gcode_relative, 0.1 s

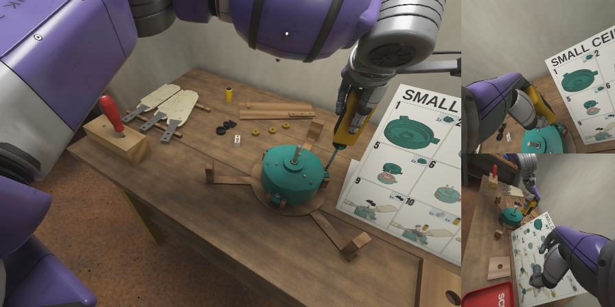R 462 -332 321, 0 0 -100, 61 79 0, 16, tips 17 25 106, 17 69 108, 6 44 74, -10 40 66. L 582 24 220, 3 -7 -100, -98 -20 -1, 36, tips 15 -19 125, 20 -71 126, 4 -70 125, -12 -66 122. Base. Head 32 47. Camera 160 43 490, 58 36 -73, 53 -85 0

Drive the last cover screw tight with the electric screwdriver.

T1 G91 G1 X0.0 Y0.0 Z0.0 A0.0 B0.0 C0.0 S16.1
T2 G91 G1 X-0.8 Y-0.2 Z-0.5 A-0.1 B-0.2 C-10.5 S21.2
